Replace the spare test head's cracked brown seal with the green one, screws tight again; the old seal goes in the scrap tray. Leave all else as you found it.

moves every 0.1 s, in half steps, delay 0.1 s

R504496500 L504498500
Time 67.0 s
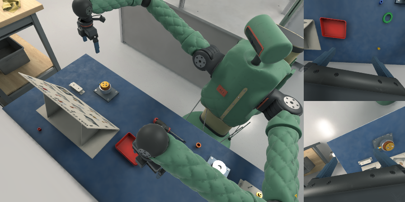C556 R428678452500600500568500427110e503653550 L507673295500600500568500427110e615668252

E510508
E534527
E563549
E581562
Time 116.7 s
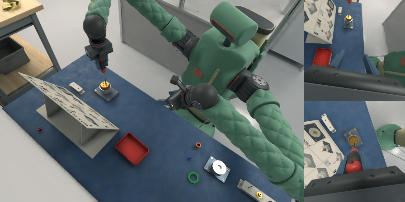C556 R451671409500600500584500554033e456621536 L524661360455575549573500568058e648661269

R504496500500610500500e517464486
R504496500502610501500
R502496501500608500500
R502496501500610500500e522462485
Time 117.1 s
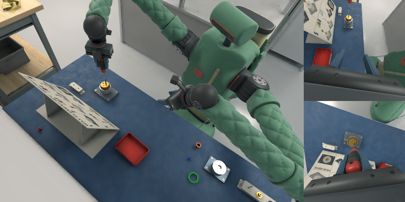C556 R451671409500600500597500475033e461614535 L524661360455575549573500568058e648661269

R504496502500608500500
R504496500500608500500
R504494500500612500500
R503496499500610500500e534452475
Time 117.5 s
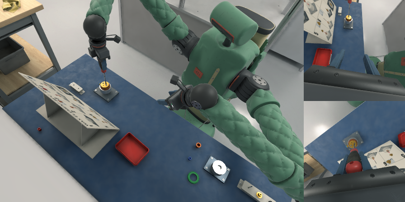C556 R451671409500600500548500412033e468605535 L524661360455575549573500568058e648661269

R503496499501608503500
R503496499502610501500
R504494500500610500500
R504496502499608502500
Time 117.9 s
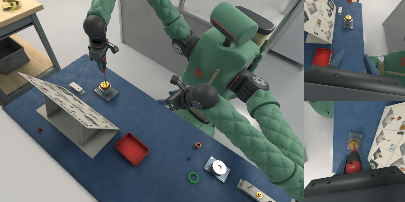C556 R451671409500600500468501405033e478593531 L524661360455575549573500568058e648661269

R502496501499600502500
R502496501500566500500
R502496501500526500500
hold
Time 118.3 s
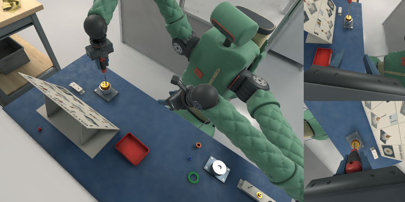C556 R451670409500600500421500439033e489582526 L524661360455575549573500568058e648661269

hold
hold
hold
R502500501e477512492
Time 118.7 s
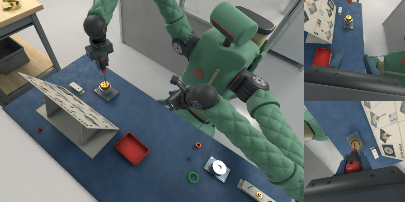C556 R451670409500600500421500439033e489582526 L524661360455575549573500568058e648661269

R502504501e469522494
R500508500e466524495
R502504501500496500500e468524496
R502502501500468500500e451542505
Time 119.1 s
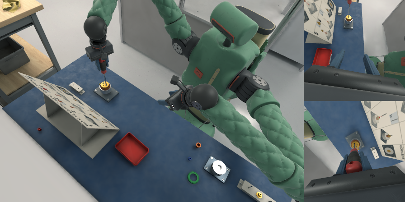C556 R451672409500600500421500439033e485585527 L524661360455575549573500568058e648661269

R504502502500438500500e418584521
R501502503498414499500e413594521
R498502504499398497500
R501502503498392499500
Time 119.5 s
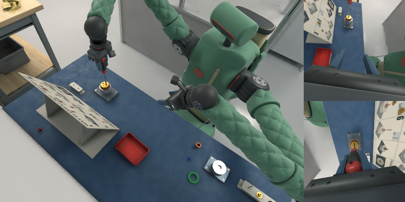C556 R451672409500600500460500408033e473598532 L524661360455575549573500568058e648661269

R504502502499394502500e455552498
R502502501499392502500
R502502501500390500500
R502502501500390500500e466542491
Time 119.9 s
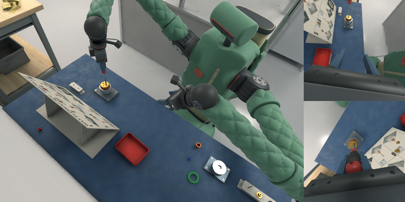C556 R451672409500600500537500407033e464609535 L524661360455575549573500568058e648661269

R503502499500392500500
R503502499501392498500
R502502501500390500500e470538488
R504502502500390500500
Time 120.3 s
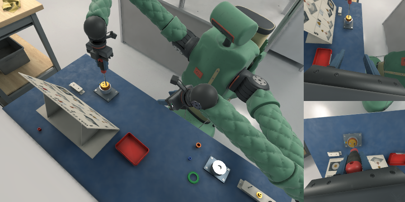C556 R451672409500600500592500462033e459617535 L524661360455575549573500568058e648661269

R502502501500390500500e475534486
R502502501500392500500
R503502499500390500500e478530486
R504502500502392501500
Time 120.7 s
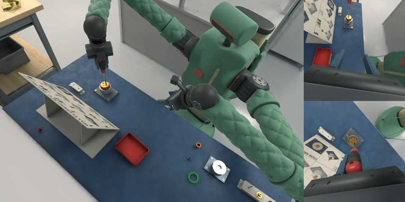C556 R451672409500600499592500540033e455625536 L524661360455575549573500568058e648661269

R504502500502390501500e479526484
R504502502500390500500
R502502501500388500500e481528485
R502502501500392500500
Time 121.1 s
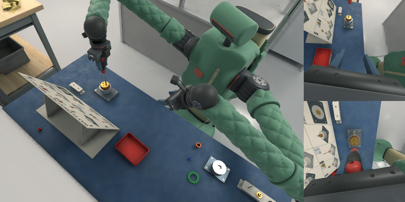C556 R451672409500600499534501594033e451630535 L524661360455575549573500568058e648661269

R503502499502392501500e484522484
R504502500502390501500
R504502500502392501500
R504502502500410500500
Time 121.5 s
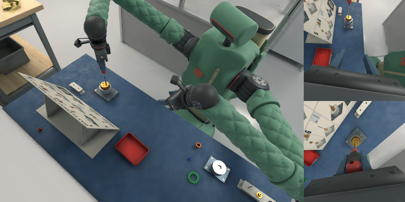C556 R451672409500600500457500590033e449635534 L524661360455575549573500568058e648661269

R502502501500434500500
R502502501502462501500
hold
hold
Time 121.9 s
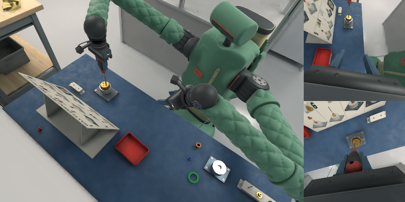C556 R451672409500600499425501566033e448636534 L524661360455575549573500568058e648661269

R502494501
R503490499502506501500
R504488500502544501500
R504492500500586500500
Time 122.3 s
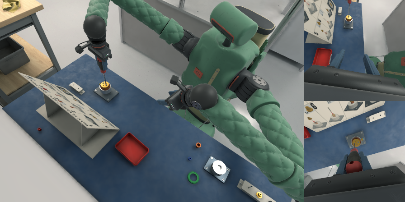C556 R451671409500600500429500570033e448636534 L523661360455575549573500568058e648661269

R504494500500606500500e508478493
R503496499500608500500
R503496499500610500500e508478490
R502496501500612500500
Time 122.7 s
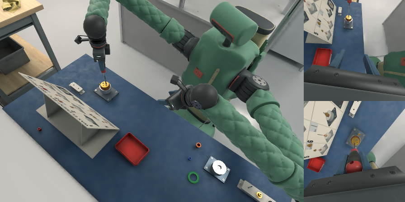C556 R451671409500600500498500600033e451631534 L524661360455575549573500568058e648661269

R502496501500610500500e509474491
R502496501500610500500
R504496502502608501500e510472490
R504496500502610501500
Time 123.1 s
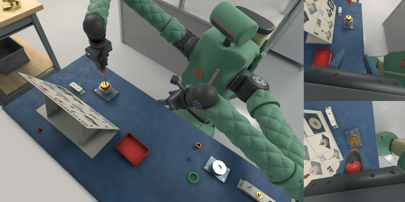C556 R450670409500600500571500570033e454625535 L524661360455575549573500568058e648661269

R503496499500610500500
R502496501500610500500e516470491
R504496502499610502500
R504496500500612500500e518466487
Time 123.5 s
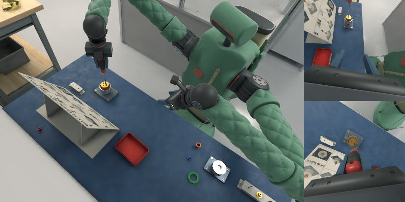C556 R450671409500600500600500495033e458619535 L524661360455575549573500568058e648661269

R504494500500610500500
R502496501500610500500e519462486
R503496499500608500500
R502496501500610500500
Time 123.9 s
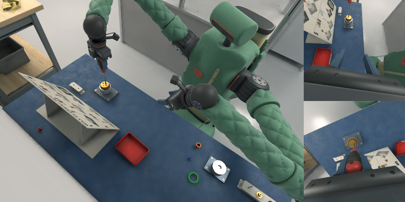C556 R451670409500600500565500424033e463611535 L524661360455575549573500568058e648661269

R504496500500610500500e529454480
R504496500499610502500
R504496500499610502500
R502496501500610500500e539448471
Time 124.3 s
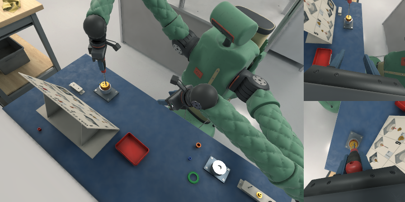C556 R451671409500600500489500401033e471601534 L524661360455575549573500568058e648661269

R502496501500610500500
R502496501500604500500
R504494502500566500500
R504496502500524500500
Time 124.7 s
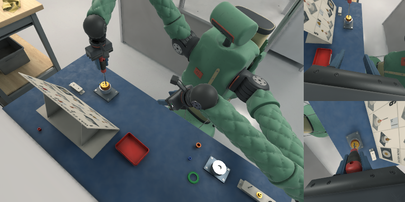C556 R451670409500600500424500435033e481589530 L524661360455575549573500568058e648661269

hold
hold
hold
hold
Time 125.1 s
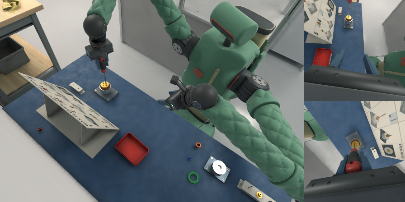C556 R451670409500600500421500439033e483588529 L524661360455575549573500568058e648661269

R503500499e482510488
R502504501e473520492
R502506501e470524493
R502504501500494500500e463532496
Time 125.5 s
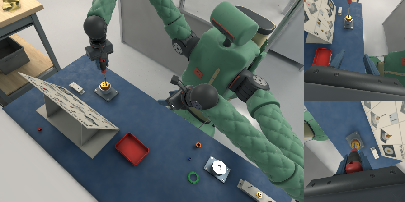C556 R451671409500600500421500439033e481590530 L524661360455575549573500568058e648661269

R502502501500468500500e440562506
R501500503500436500500e434570507
R499500502500410500500
R502502501500398500500
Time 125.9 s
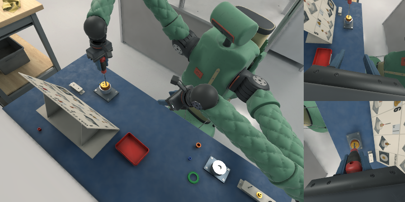C556 R451672409500600500444500417033e471600533 L524661360455575549573500568058e648661269

R502500501499392502500
R502500501500390500500e458552497
R502500501500396500500
R502500501498400499500e477526492
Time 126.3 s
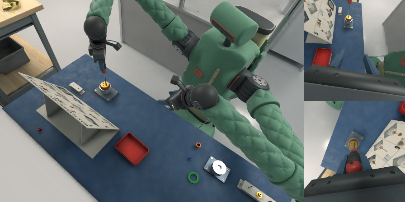C556 R451671409500600501520501402033e464610535 L524661360455575549573500568058e648661269

R502500501498398499500
R504500500500394500500
R504500500502392501500
R503500499502392501500e471536486
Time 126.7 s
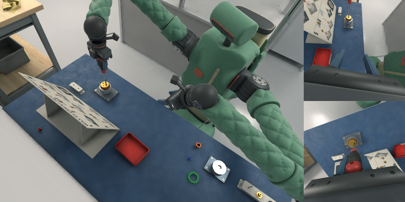C556 R451671409500600500582500443032e460616536 L524661360455575549573500568058e648661269

R503500499501390498500
R502500501501390498500
R504500502500392500500e479530488
R504500502500390500500
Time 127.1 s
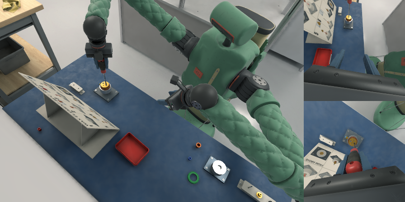C556 R451671409500600500598500520032e455623535 L524661360455575549573500568058e648661269

R504500500502392501500
R503500499502392501500e479526484
R502500501500392500500
R502500501500392500500
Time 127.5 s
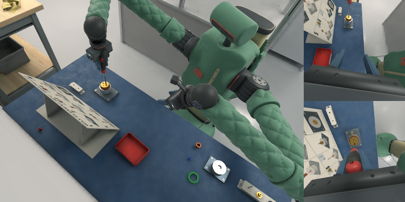C556 R451671409500600500554500584032e452629535 L524661360455575549573500568058e648661269

R504500502499392502500e484524484
R504500500499392502500
R503500499500394500500e484522484
R503500499502392501500
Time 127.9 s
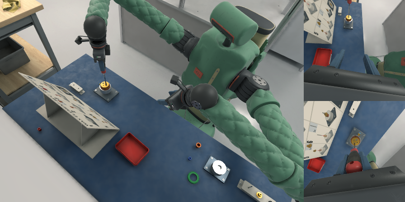C556 R451671409500600500477500597032e449634534 L524661360455575549573500568058e648661269

R503500499500412500500e495502488
R502500501500432500500e502490492
R504500502499460502500
hold
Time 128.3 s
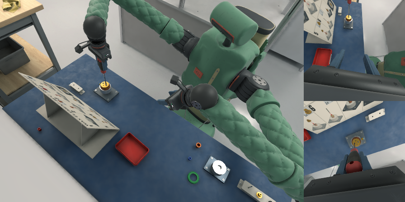C556 R451671409501600500427500568032e449635534 L524661360455575549573500568058e648661269

R503500499
R501500498502500501500
hold
hold
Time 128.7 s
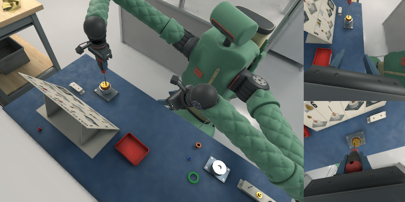C556 R451671409500600500424500565032e449634534 L524661360455575549573500568058e648661269

R504494502
R504486502500504500500
R502480501500536500500
R502480501499576502500
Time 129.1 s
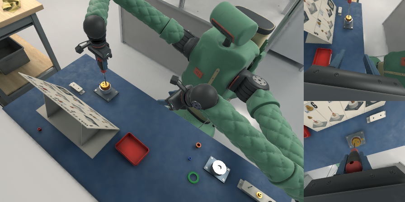C556 R451670409501600500427500568032e449634534 L523661360455575549573500568058e648661269

R502486501501598503500e509474491
R504492500500604500500e508478490
R503496499500604500500e508478490
R500498500500604500500
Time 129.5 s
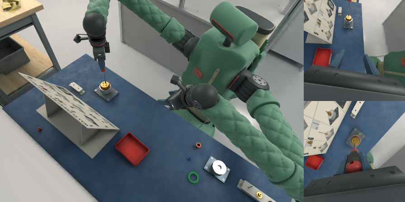C556 R450668409500600500490500600032e452629535 L524661360455575549573500568058e648661269

R501496503500602500500
R501496503500604500500e511476492
R504496502500602500500
R502496501500604500500
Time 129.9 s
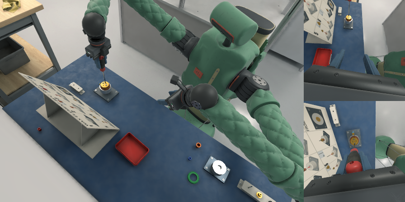C556 R450669409500600500562500578032e455624535 L524661360455575549573500568058e648661269

R502496501500606500500e515470490
R502496501500604500500
R502496501500606500500e516468488
R502494501502606501500
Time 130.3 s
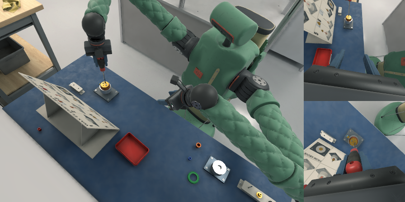C556 R450669409500600500599500512032e459618536 L524661360455575549573500568058e648661269

R502496501500602500500
R502496501499602502500e519466486
R502496501500606500500
R504496502500604500500
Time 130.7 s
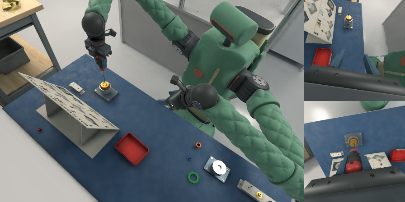C556 R449669410500600500579500439032e464610536 L524661360455575549573500568058e648661269

R504496502500604500500
R502496501500606500500e530454478
R502496501500604500500
R502496501499606502500
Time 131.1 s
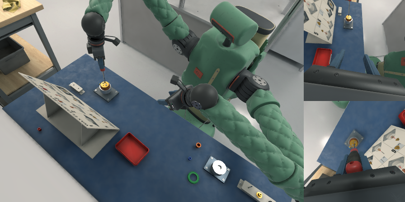C556 R449669410500600500514500401032e471601534 L524661360455575549573500568058e648661269

R502496501501606503500
R502496501500604500500
R500496500500602500500e533458466
R500496500500596500500e513480477
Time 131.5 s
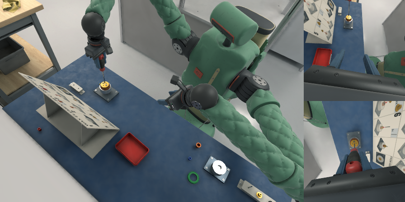C556 R449669410500600500440500420032e482589530 L524661360455575549573500568058e648661269

R501496503500570500500
R501496503499532502500e500496484
hold
R502498501500500500500
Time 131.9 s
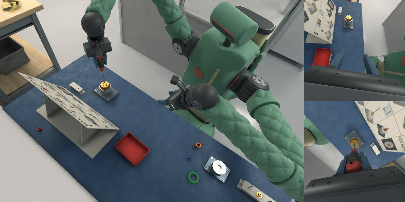C556 R449668410500600500413500451032e486585529 L524661360455575549573500568058e648661269

hold
hold
hold
R499498506500512500500e482512495
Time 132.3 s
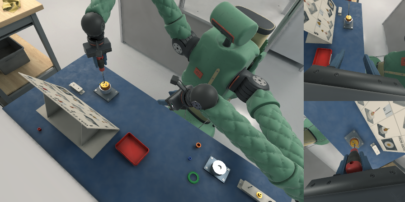C556 R449669410500600500413500450032e485586529 L524661360455575549573500568058e648661269

R494502511500524500500e470524504
R491504513500528500500e465530506
R491504513500530500500e468528505
R495504509500530500500e482514495
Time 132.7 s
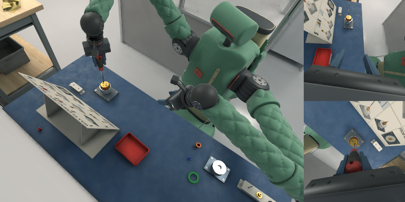C556 R447670412500600500406500466032e482589531 L524661360455575549573500568058e648661269

R500502504500528500500
R502502501500518500500
R502504501
R502504501
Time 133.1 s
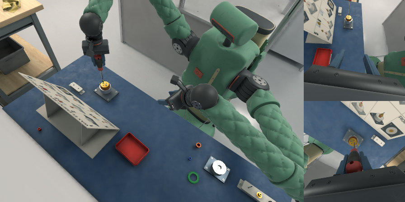C556 R446671412500600500402500482032e481590532 L524661360455575549573500568058e648661269

R502504501
R502504501
R504502502500494500500
R504504502500462500500
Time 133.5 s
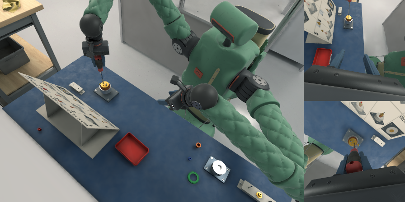C556 R446672412500600500402500481032e481591532 L524661360455575549573500568058e648661269

R504504502500428500500
R501504503501412498500
R501504503499408497500
R502504501499406497500
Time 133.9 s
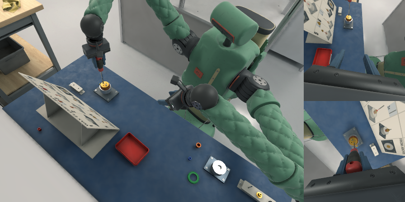C556 R446672412499600501424500435032e475597534 L524661360455575549573500568058e648661269

R502502501500408500500e454550500
R502502501500408500500
R502502501498408499500
R502502501498408499500
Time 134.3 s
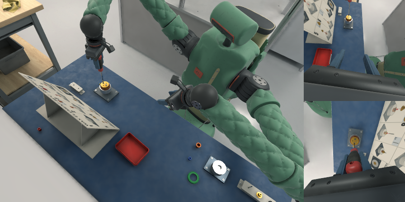C556 R446672412500600500481500402032e467607537 L524661360455575549573500568058e648661269

R502502501500406500500e477526492
R503502499500404500500
R504502500500402500500
R502502501501402498500
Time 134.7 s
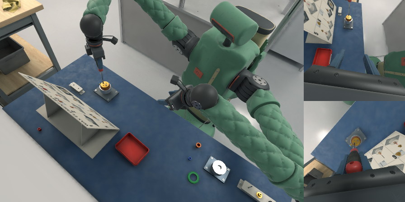C556 R446672412499600500549500413032e463613538 L524661360455575549573500568058e648661269

R502502501501398498500
R504502502500398500500e474536490
R504502502500400500500
R502502501500398500500
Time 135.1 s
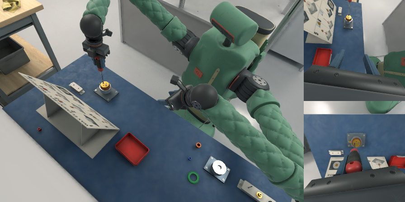C556 R446672412499600500595501469032e459619538 L524661360455575549573500568058e648661269

R502502501501400498500e476530489
R502502501500400500500
R504502502500400500500
R504502502500400500500e482526488
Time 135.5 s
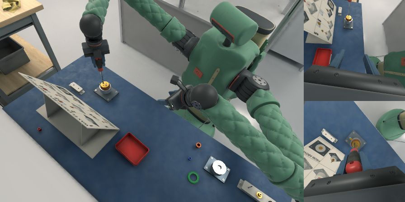C556 R446672412500600500591500542032e455626538 L524661360455575549573500568058e648661269

R504502502502400501500
R502502501500400500500e481526485
R503502499500400500500
R502502501500398500500
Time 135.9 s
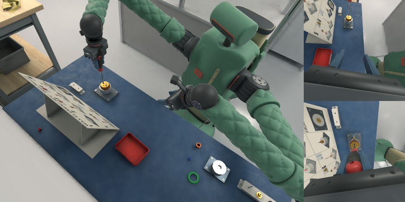C556 R446672412500600500540500592032e452631538 L524661360455575549573500568058e648661269

R504502502500398500500e484524487
R504502502500398500500
R503502499500402500500
R503502499500416500500e487516486
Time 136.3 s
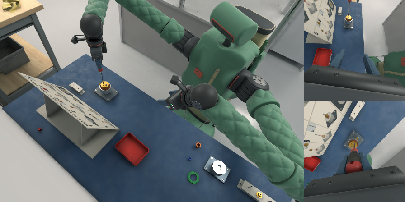C556 R446672412500600500467500595032e450635538 L524661360455575549573500568058e648661269

R504502502500438500500
R504502502500466500500
hold
hold
